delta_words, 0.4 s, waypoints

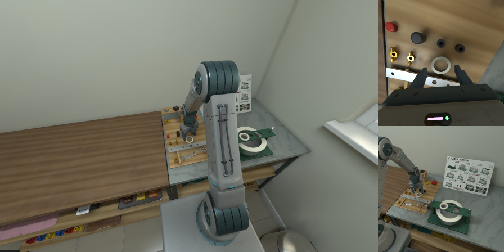R 3 644 532, 0 100 0, 83 0 56, 69. Base. Head -14 46. Camera 696, 0 72 70, 100 0 0

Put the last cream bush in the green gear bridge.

R down 25 tipaway 0 B500500500
